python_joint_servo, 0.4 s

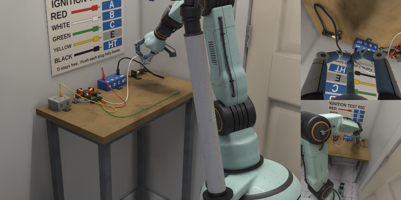R joints 30 -4 110 43 34 -137, 508 -176 926, 61 0 -79, 15 98 11, 7, tips 0 -10 131, 11 5 133, -12 5 132. Torso joints 52. Base. Camera -608 1129 1480, 58 -71 -40, -77 -64 1
arm.servo_j([0.515, -0.067, 1.923, 0.757, 0.590, -2.385])
arm.gripper.move(0.007)
arm.move_thumb(0.000, -0.010, 0.131)
arm.move_index(0.011, 0.005, 0.133)
arm.move_middle(-0.012, 0.005, 0.132)
torso.move(0.052)
base.move(0.000, 0.000, 0.000)

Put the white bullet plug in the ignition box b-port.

arm.servo_j([0.533, 0.091, 1.704, 0.871, 0.948, -2.209])
arm.gripper.move(0.000)
arm.move_index(0.001, 0.004, 0.125)
arm.move_middle(-0.001, 0.004, 0.125)
